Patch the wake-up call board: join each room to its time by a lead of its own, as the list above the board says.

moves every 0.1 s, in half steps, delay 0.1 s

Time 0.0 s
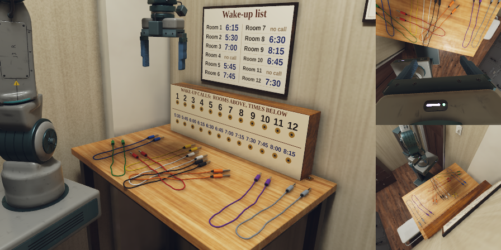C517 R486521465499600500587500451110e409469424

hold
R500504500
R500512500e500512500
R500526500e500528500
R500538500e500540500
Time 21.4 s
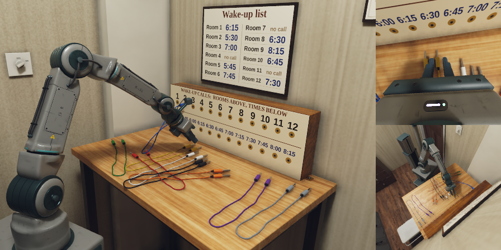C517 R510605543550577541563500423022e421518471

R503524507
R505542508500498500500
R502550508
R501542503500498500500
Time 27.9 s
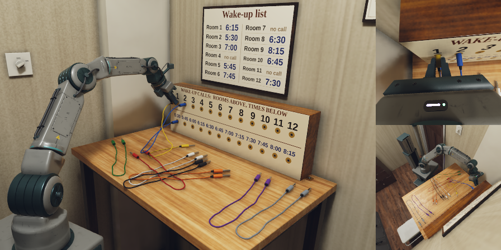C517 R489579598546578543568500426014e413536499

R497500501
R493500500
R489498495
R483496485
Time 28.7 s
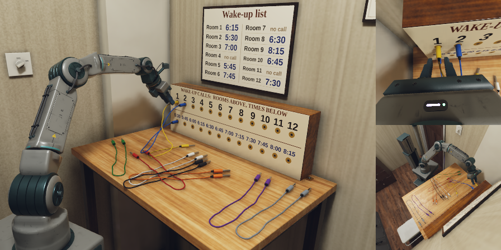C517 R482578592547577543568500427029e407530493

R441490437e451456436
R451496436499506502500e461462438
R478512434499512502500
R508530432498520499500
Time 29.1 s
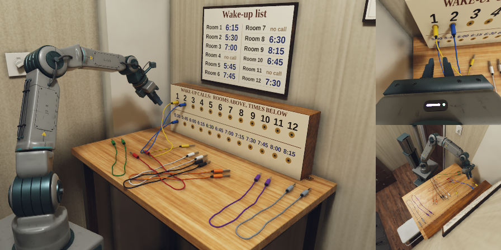C517 R470576579547577543567501425022e396521480

R540550428498528499500
R560562427500532500500
R574568428500536500500
R575568429500536500500
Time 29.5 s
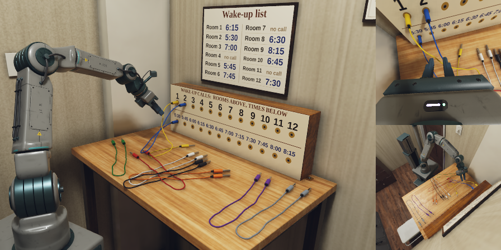C517 R476585564555577533552500415022e393519477

R572566439500532500500
R568560448500528500500
R561548475501522498500
R553538498499514497500
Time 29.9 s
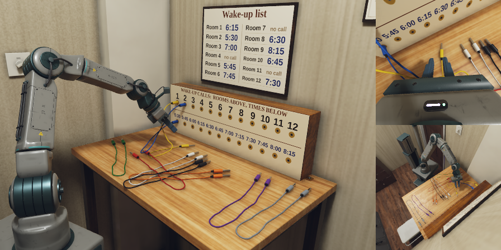C517 R490598552560577521533500405022e394524485

R541526514
R529516518
R515506514
R505502508
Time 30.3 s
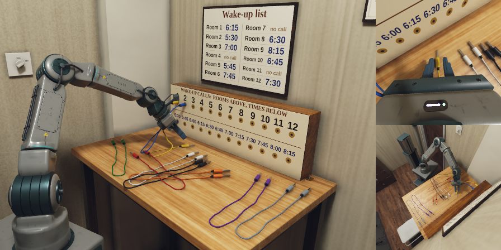C517 R501605553563576515524500403022e399530493

R501500503
hold
hold
hold
R501510498
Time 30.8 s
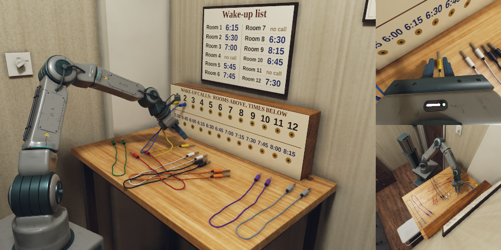C517 R502606554563576516524500403022e400531494

R503524499
R502540501
R502548501
R500540500
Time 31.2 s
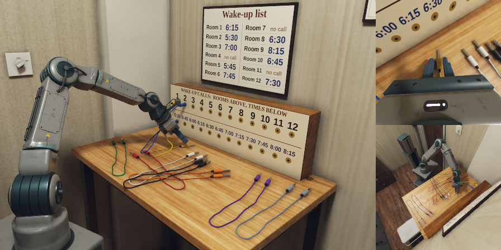C517 R502612554563576516524500403022e400532496

R500526500
R500510500502498501500
R500504500502498501478
R500502500499500502500
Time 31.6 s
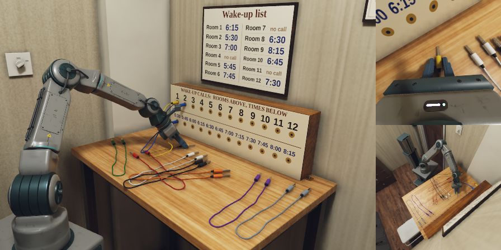C517 R502616554563576517525501403022e401534498

hold
hold
hold
R499494502500496500500
R501482503500490500500
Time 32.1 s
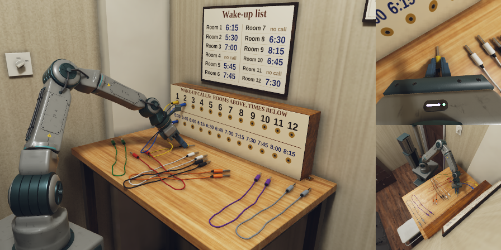C517 R502616554562577516525500403012e401534498

R502460501500482500500
R501444498500474500500
R498442499500462500500
R501450503500456500500
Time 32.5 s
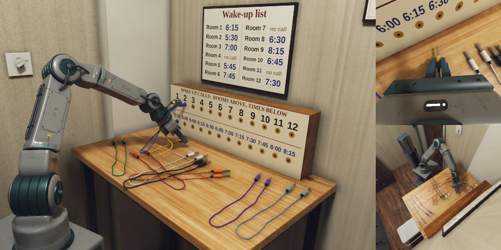C517 R502609554560577523537500407012e404528490

R511470512500458500500
R519490522500464500500
R528502527500476500500
R527504524502486501500
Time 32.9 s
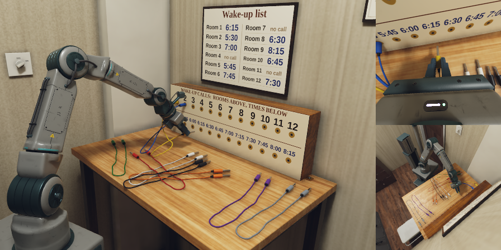C517 R504602557551577540562499422012e417521478

R517506518502492501500
R509504508
hold
hold
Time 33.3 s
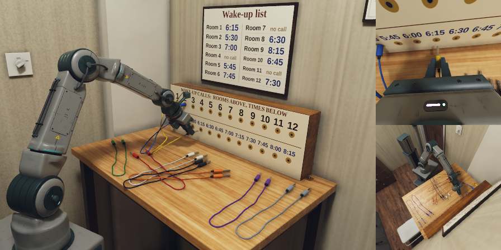C517 R508603560547576544568500426012e423522478

hold
R508498510
R514496518500498500500
R518498521
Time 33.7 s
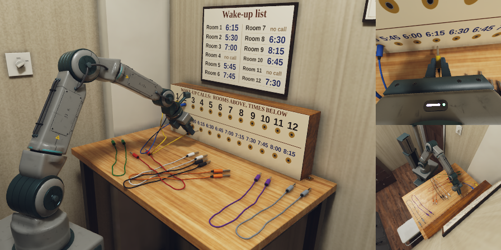C517 R508603561547576544568500426012e424523479

R518498516501500498500
R519500514
R518500516
R518500516
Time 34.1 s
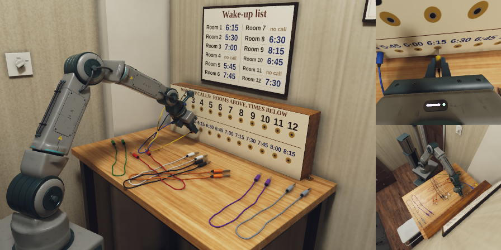C517 R512603565548576544568500427012e426525482

R522500518501500498500
R522500518
R525500520
R523498519505500496500
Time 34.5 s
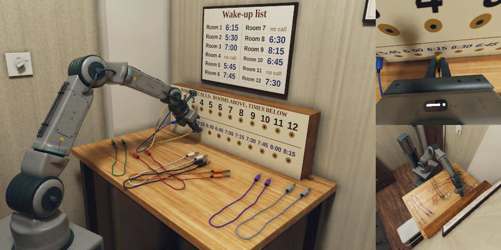C517 R515603568547577544568500427012e429528484

R518498513
hold
hold
R509498508502500497500
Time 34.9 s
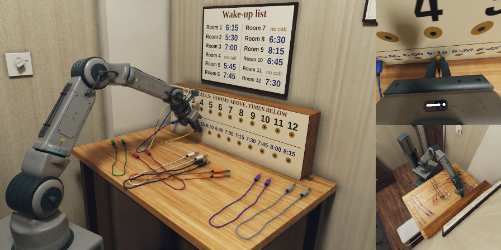C517 R516603569547577544568500427012e430529485

R501500503501500498517
hold
R502500501
R502500501
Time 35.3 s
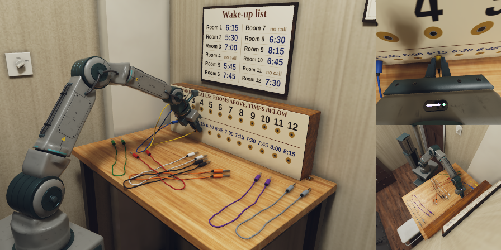C517 R516603569547577544568500427012e430528485

hold
hold
R498498499
R493496493
R485494486
